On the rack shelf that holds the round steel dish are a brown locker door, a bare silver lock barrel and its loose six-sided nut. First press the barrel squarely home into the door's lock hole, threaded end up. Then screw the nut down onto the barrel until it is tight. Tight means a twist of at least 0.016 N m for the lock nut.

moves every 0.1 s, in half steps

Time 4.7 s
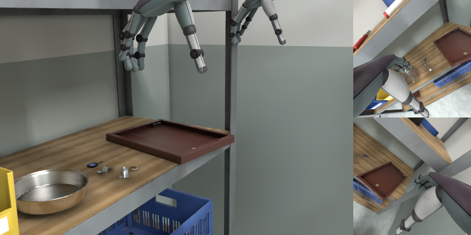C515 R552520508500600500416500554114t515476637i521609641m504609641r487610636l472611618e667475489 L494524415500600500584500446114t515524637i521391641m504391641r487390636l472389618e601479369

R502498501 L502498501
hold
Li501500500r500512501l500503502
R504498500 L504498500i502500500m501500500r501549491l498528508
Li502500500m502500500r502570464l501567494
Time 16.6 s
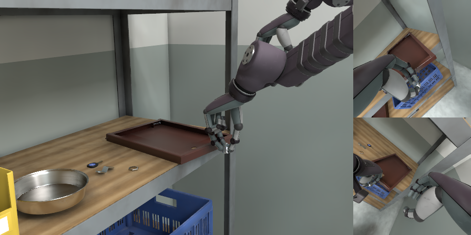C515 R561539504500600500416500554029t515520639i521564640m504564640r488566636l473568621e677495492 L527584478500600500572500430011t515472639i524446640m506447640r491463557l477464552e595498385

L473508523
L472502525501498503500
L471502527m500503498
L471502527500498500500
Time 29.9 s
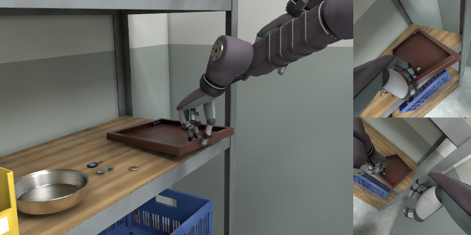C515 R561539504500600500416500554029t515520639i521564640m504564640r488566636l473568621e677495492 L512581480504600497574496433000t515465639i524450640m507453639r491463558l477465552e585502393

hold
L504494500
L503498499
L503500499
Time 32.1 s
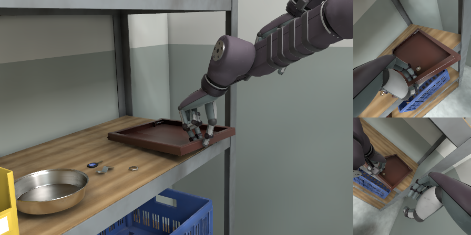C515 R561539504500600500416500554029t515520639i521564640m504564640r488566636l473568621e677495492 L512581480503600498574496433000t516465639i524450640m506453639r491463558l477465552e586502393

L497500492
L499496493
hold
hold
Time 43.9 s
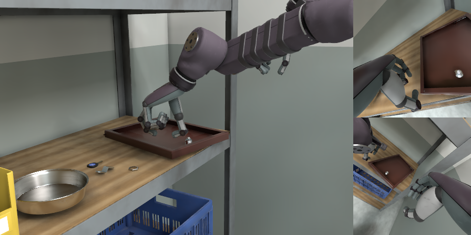C515 R561539504500600500416500554029t515520639i521564640m504564640r488566636l473568621e677495492 L488576473500600500594500465022t515485622i515431623m507465580r491468570l478469563e581505400

L451500456499474502500t500497500i500504500e481512503
L451500456500474500500t500501500i500502499
L451502456500474500500t501497499i501506498m500500497r500500498l500499498
L451502456500476500500t500501500i500502500m500500499r500500501l500500499
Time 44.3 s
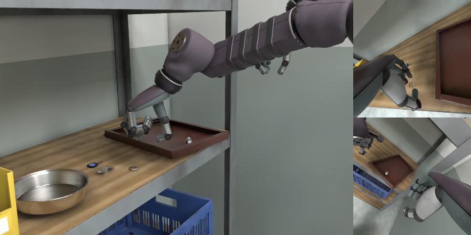C515 R561539504500600500416500554029t515520639i521564640m504564640r488566636l473568621e677495492 L478576464500600500598500483016t515482621i516437621m507465579r491468569l478468562e578507401

L451508456500478500500t500495499i501505498m500500498r500500498l500500498
L454514459500480500500t500499500i500498501m500500502r500500501l500500501
L469520470
L483522482499494502500t500502501
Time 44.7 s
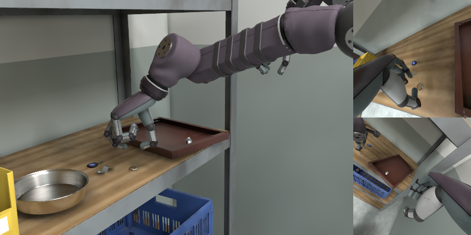C515 R561539504500600500416500554029t515520639i521564640m504564640r488566636l473568621e677495492 L470579458501600500600499493016t515481621i516435622m507465580r491468570l478468562e574510403

L495516491
hold
hold
hold
L503516499500496500500
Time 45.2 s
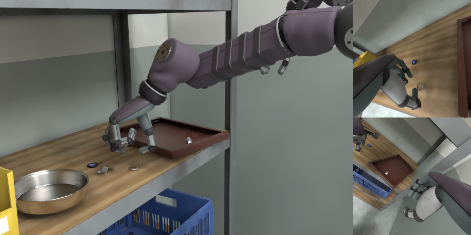C515 R561539504500600500416500554029t515520639i521564640m504564640r488566636l473568621e677495492 L470581457500600500600500494017t515482622i516435623m507465580r491468570l478468562e574510403

L503532499500494500500
L503544499500494500500
L503542499
L502534501
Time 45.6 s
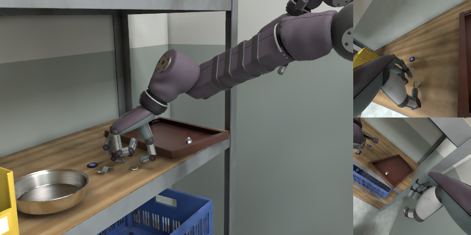C515 R561539504500600500416500554029t515520639i521564640m504564640r488566636l473568621e677495492 L470588457500600500600500497017t515482622i516435623m507465580r491468570l478468562e573511405

L503526499
L502516501
L503510499
hold
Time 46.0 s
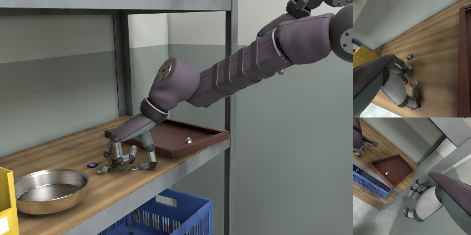C515 R561539504500600500416500554029t515520639i521564640m504564640r488566636l473568621e677495492 L470591457500600500600500497017t515482621i516435622m507465580r491468570l478468562e573511405

Li499499500
Lt501495500i500504500
hold
Li500504501
Li500504501
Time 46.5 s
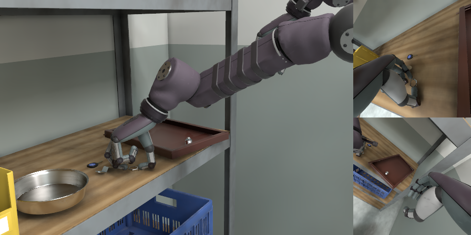C515 R561539504500600500416500554029t515520639i521564640m504564640r488566636l473568621e677495492 L470591457500600500600500497011t515478621i516439622m507465580r491468570l478468562e573511405

Li500504501
Lt500498501i500504501
Lt500497501i500504501
Lt501496500i501504500
Lt500499499i500501499m500500499
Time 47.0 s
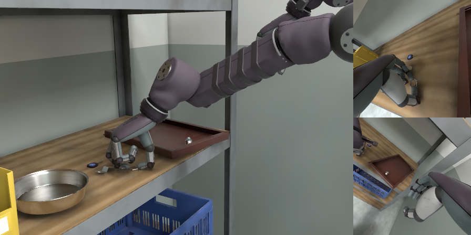C515 R561539504500600500416500554029t515520639i521564640m504564640r488566636l473568621e677495492 L470591457500600500600500497007t516476622i516443623m507465580r491468570l478468562e573511405

Lt500498499i500503498m500500496r500500497l500500497
Lr500500496
Lt501497500i501504499m500500496l500499497
Lm500500496r500499496l500499497
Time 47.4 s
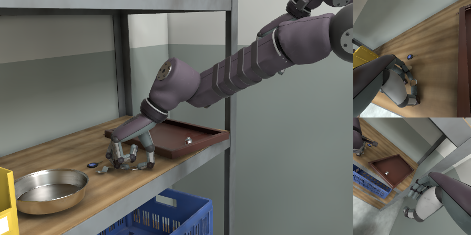C515 R561539504500600500416500554029t515520639i521564640m504564640r488566636l473568621e677495492 L470591457500600500600500497007t516475621i516442622m507465576r491468566l478468559e573511405

hold
Lm500500496r500499497l500499497
Lm500500496r500499497l500499497
L502504501
